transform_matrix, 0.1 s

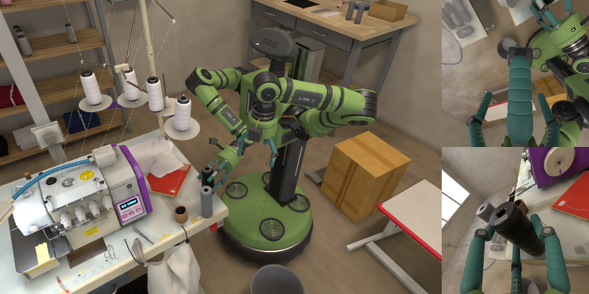R 479 168 842, 93 27 -26, 28 -96 -1, 62. L 374 296 1012, 0 0 -100, 0 -100 0, 102. Camera 841 795 1621, -42 -63 -65, -83 55 0
right matrix: 0.253 0.277 0.927 0.479 0.060 -0.961 0.271 0.168 0.966 -0.013 -0.260 0.842; gripper: 0.062
left matrix: 1.000 0.001 0.000 0.374 0.001 -1.000 0.000 0.296 0.000 0.000 -1.000 1.012; gripper: 0.102

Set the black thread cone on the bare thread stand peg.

right matrix: 0.253 0.277 0.927 0.459 0.059 -0.961 0.271 0.162 0.966 -0.014 -0.259 0.875; gripper: 0.053
left matrix: 1.000 0.001 0.001 0.373 0.001 -1.000 0.000 0.295 0.001 0.000 -1.000 1.012
